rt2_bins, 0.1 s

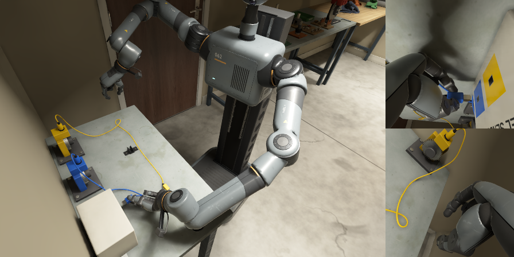R 450 -403 150, -12 -25 -96, 94 -33 -3, 19, tips 16 21 124, 26 71 125, 6 43 75, -13 40 67. L 693 26 48, 42 -91 -7, 38 11 92, 0, tips 17 -35 123, 25 -58 125, 6 -45 64, -14 -43 57. Base. Camera 881 416 769, -57 -45 -69, -65 75 5

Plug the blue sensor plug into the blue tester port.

0 128 128 128 128 128 128 203 128 128 128 128 128 128 128 128 128 128 128 128 130 128 128 128 128 128 255 128 128 128 128 128 128 128 128 128 128 128 128 128 128 128
